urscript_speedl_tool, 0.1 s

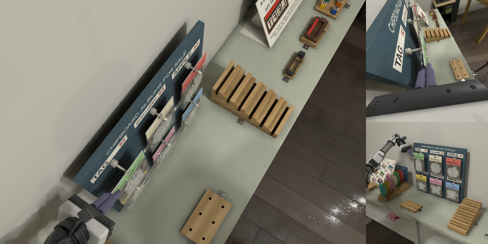R -162 785 135, 45 58 68, 84 0 -55, 1. Base. Camera 1162, 0 93 37, 100 0 0

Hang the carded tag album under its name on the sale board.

speedl(in_tool([0.004, -0.048, 0.004, 0.00, 0.00, 0.00]), a=5)
rq_move(255)
set_base([0.000, 0.000, 0.00])
